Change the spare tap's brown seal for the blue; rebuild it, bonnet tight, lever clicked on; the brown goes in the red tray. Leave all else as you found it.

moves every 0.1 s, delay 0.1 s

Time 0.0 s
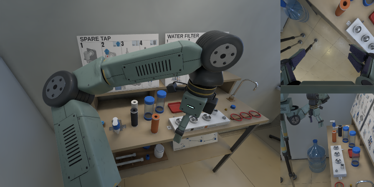C535 R537574313499600503563499578120e452542317

hold
B495500500
B482500500
B465500500
B453501500
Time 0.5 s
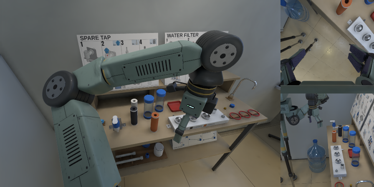C535 R537575313499600502563499578120e452541318

B451501500
B460501500
B477500500
hold
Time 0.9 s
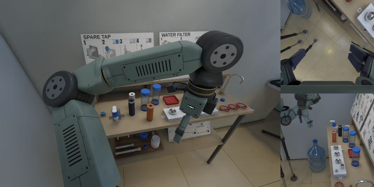C535 R537574314498600503563498578120e452542319

hold
hold
hold
hold
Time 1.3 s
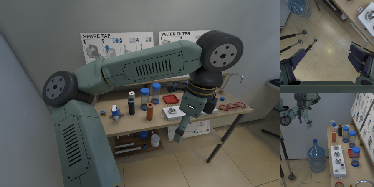C535 R537574313498600503563499578120e452542317

hold
R489500508501502500460
R477500516503504501460e479504488
R464500524504507501460e468504479
R457499529506510502460e463503472
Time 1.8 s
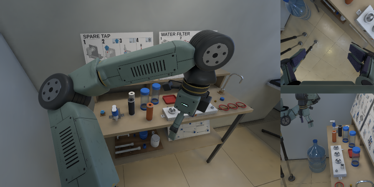C535 R533574317498600505565498576116e448543315

R452499533508513503460e462505468
R451500534509514504460e465502464
R452500533509515505460e468499462
R452499533510515506460e472502465
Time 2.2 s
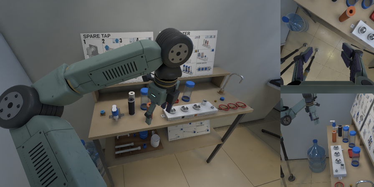C535 R511574331497599516579493561077e430544298

R451499533510516506467e474505465
R452500533510516507500e477507467
R452499534509515507500e480512473
R452499534509514507500
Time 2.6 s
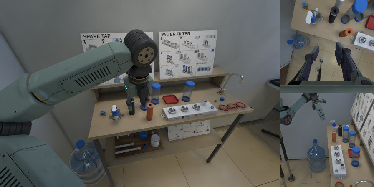C535 R494574343494596529590493543045e422547288

R452500534508513507500e484513477
R453501532508511507500e488505475
R461505527506508506500e490506481
R473511519504505504500
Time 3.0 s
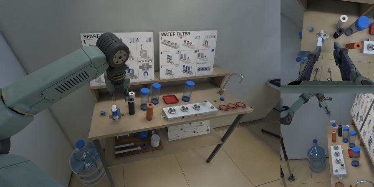C535 R472574359491591541597498524040e414553277

R486516511502503502500
R495517504
R500513501
R501506500501500500500
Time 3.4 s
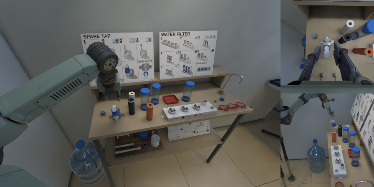C535 R467581363491590544598500520040e412557276

hold
R500500500
hold
hold
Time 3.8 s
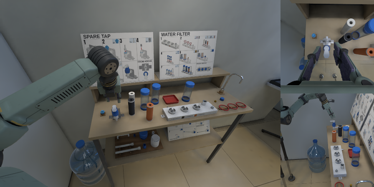C535 R467581363491589544598500520040e412557275

hold
R498509504
R496519507
R496524506
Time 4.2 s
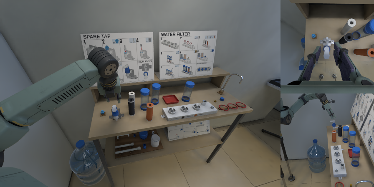C535 R466585364491589544598500520040e412559276

R498522503
R499517501
R500513500
R500508500
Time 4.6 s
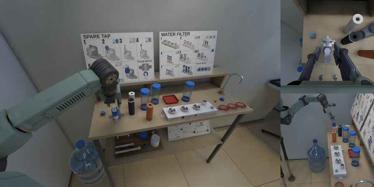C535 R465592365491589544598500520040e411562275

hold
hold
R500500500500500500461
hold
hold
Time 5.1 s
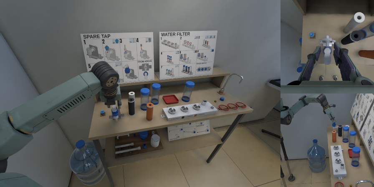C535 R465593365491589544598500520039e411563275

hold
hold
hold
hold
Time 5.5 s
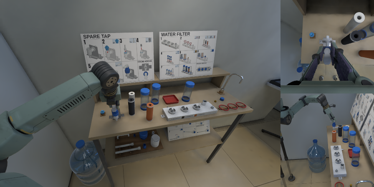C535 R465593365491589544598500520021e411563275

hold
hold
hold
R500492500
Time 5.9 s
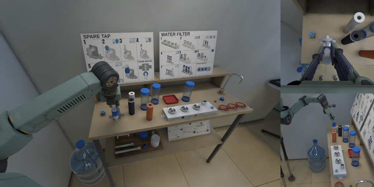C535 R465593365491589544598500520020e411563275

R500485500
R497480499
R492484496
R483499492
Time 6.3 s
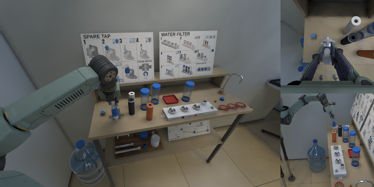C535 R464587364491589544598500520020e411560274

R475514488
R469530485
R468539484
R470547485
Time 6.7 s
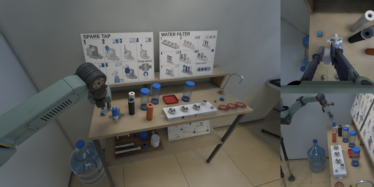C535 R452597359491589544598500520020e406570262

R475549487e494537471
R483547491
R492541495
R497529498
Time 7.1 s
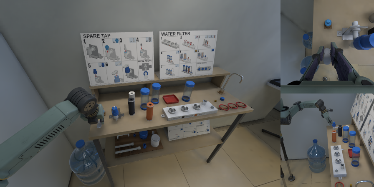C535 R445614355491589544598500520020e405580254

R500518499
R500508500
R500503500500500500520
hold
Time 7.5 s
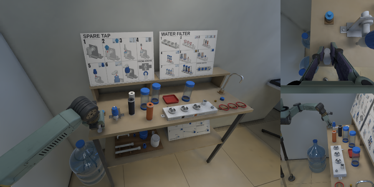C535 R445621355491589544598500520020e405585252

hold
hold
hold
hold
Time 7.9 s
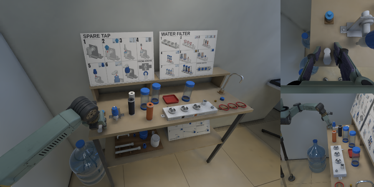C535 R445621355491589544598500520040e405585252

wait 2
R500487500498506502508
R501474501495513505500
R504464502491522509500
R508462503488529511500
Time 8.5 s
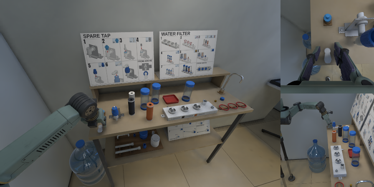C535 R445614355492591541600505508048e405577255

R510464505487533510500
R512468506487535509500
R515472508487536508500
R517475509487535507500
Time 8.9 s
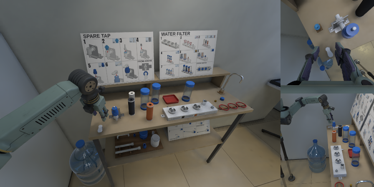C535 R449600357495596527590516459048e408565267

R519476510488536506500e515475534
R521479511489536504500e518471532
R523484512490533503500
R524491513491531502500
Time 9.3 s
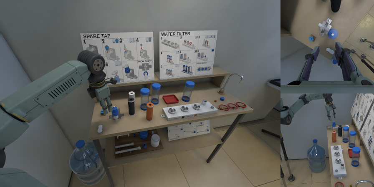C535 R456592361498599514562513422048e413557278

R521507511492528500500e514493525
R514521507493524500500e509498516
R507530503495516500500e502508509
R503532501498509499500
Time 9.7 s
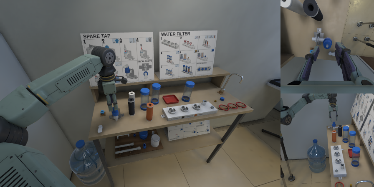C535 R465595365499600501522501402048e419555290

R501527500499504499500
R500517500500501500460
R500508500500500500460
R500503500500500500460
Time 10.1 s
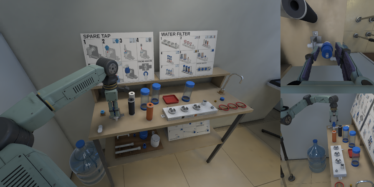C535 R466604365500600500517500401047e418559290

R499500500500500500460
R500500499
hold
hold
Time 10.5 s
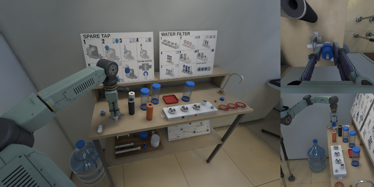C535 R466605365500600500517500401033e418559290

hold
R500500499500477500500
R500500499500454500500
R500500499500443500500
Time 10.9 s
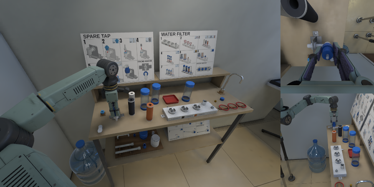C535 R466605365500600500537500407033e419557289

R500499499500443500500
R500499499500443500500
R500499499500442500500
R500499499500443500500e503487496
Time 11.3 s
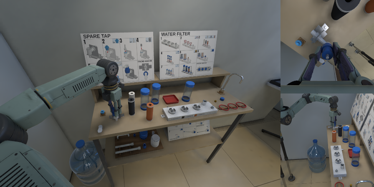C535 R466605365500600500592500462033e420551288

R500499499500442500500e500498499
R500499499500442500500
R500499500500442500500e500500500
R500499500500443500500e500501500
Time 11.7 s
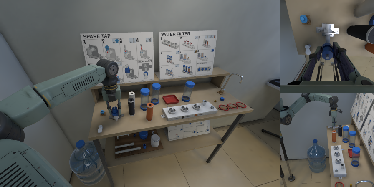C535 R466605365500600500591500541033e420549287

R500499500500442500500e500500500
R500499500500443500500e499502500
R500498500500442500500
R500498500500443500500e500500500
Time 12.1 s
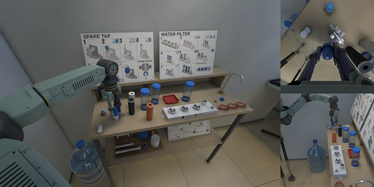C535 R465605365500600500542500591033e420550287

R500498500500443500500e500501500
R500498500500442500500
R500498500500447500500
R500498500500465500500
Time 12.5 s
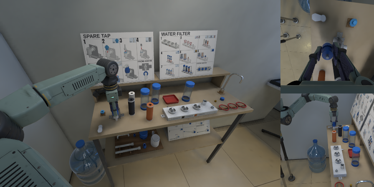C535 R466604365500600500463500593033e421548287

hold
R499498500500498500500
hold
R499498500500500500510
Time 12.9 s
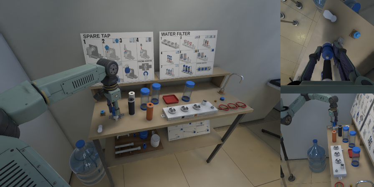C535 R466604365500600500436500577033e422545286

R500498500500500500508
hold
hold
R500501500500504500500
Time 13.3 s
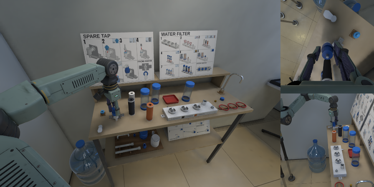C535 R466604365500600500436500577041e422545286

R500501500500523500500e496511503
R500500500500544500500
R500501500500555500500
R500501500500557500500
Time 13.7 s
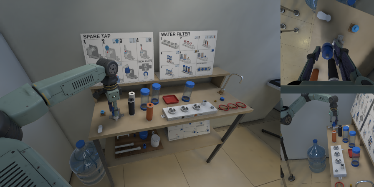C535 R466604365500600500463500593041e420549287

R500500500500558500500
R500500500500558500500
R500500500500557500500
R500501500500557500500e498517506
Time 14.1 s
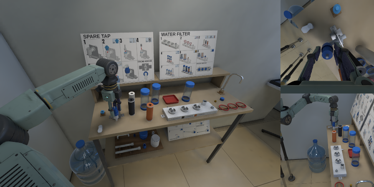C535 R466604365500600500542500591041e419555289

R500500500500558500500
R500500500500558500500e500501500
R500500500500558500500
R500500500500558500500
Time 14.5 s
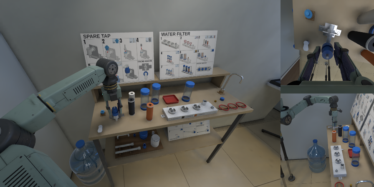C535 R466604365500600500595500531041e418559290

R500501500500558500500e500500500
R500501500500557500500e500495498
R500499500501557500500
R500500500500558500500e499505501
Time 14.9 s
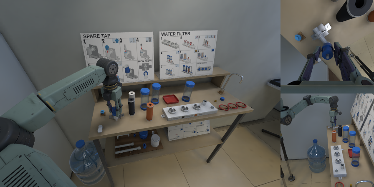C535 R465604365500600500587500452041e418559290

R500501500500557500500e501495499
R500500500500557500500
R500500500500557500500e500502501
R500501500500558500500e500498499
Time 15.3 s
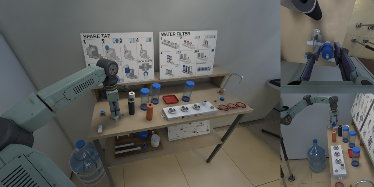C535 R465604365500600500524500403041e418559290

R500500500500558500500
R500499500500557500500
R500500500500558500500e501497500
R500501500500558500500
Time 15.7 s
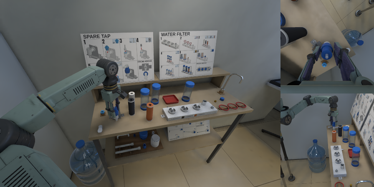C535 R465604365500600500445500416041e418561290

R500500500500558500500e500502501
R500501500499558500500
R500500501500557500500
R500499500500555500460
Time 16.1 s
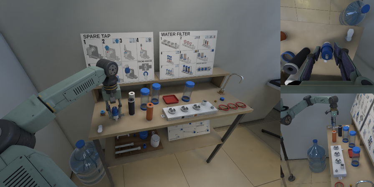C535 R465605365500600500401500484041e418561290

R500500499500537500500
R500500500500514500500
R500500500500482500500
R500500500500457500500e502476493
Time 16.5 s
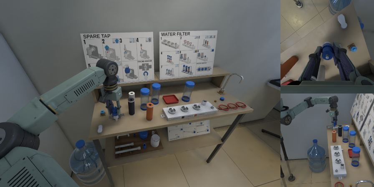C535 R466604365500600500407500536034e418565291

R499500500500444501500
R499500500500442501500e504475493
R499500500500442500500
R499500500500441500500e502490497
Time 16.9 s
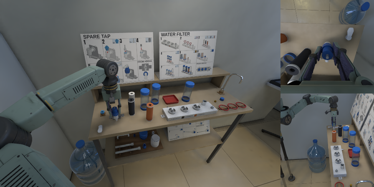C535 R466605365500600500405500468033e419556289

R499500500500442500500
R499500500499442500500
R499499500499442500500
R499499499500442500500e503490497
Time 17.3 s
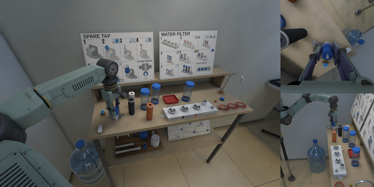C535 R466604365500600500460500408033e420551288

R499499499500443501500e499503501
R499499499499442501500
R499499499499442500500e501496499
R499499499500441500500e500501500
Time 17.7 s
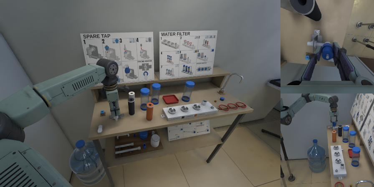C535 R466604365500600500550500414033e420549287

R500499499500443500500
R500499499499443500500e499503501
R500499499499442500500e500501501
R500499499500442500500e501498500
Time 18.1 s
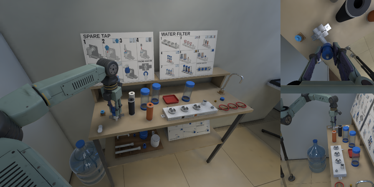C535 R466604365500600500598500478033e420549287

R500499499500441500500e500500500
R500499499500443500500
R500499499500442500500e499503501
R500499499500442500500
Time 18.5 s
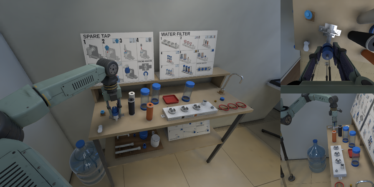C535 R466604365500600500587500549033e420548287

R500499500500442499500e499504501
R500498500500443500500e499504501
R500498500500442500500
R500498500500441500500e500499500
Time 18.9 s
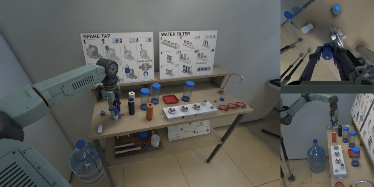C535 R466604365500600500513500599033e420549287

R500498500500442500500e500499500
R500498500500445500500
R500498500500464500500
hold
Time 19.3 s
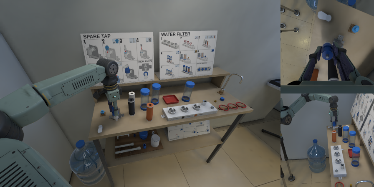C535 R466604365500600500445500584033e421548287

hold
hold
R500498500500500500510
R500498500500500500508
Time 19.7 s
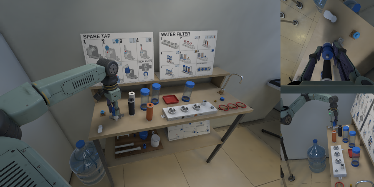C535 R466604365500600500435500576033e421547287

hold
hold
R500501500500512500500
R500501500500534500500
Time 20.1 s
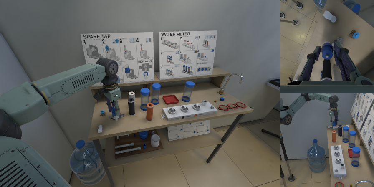C535 R466604365500600500436500577041e421547287

R500501500500551500500
R500501500500556500500e495519505
R500500500500557500500
R500500500500558500500
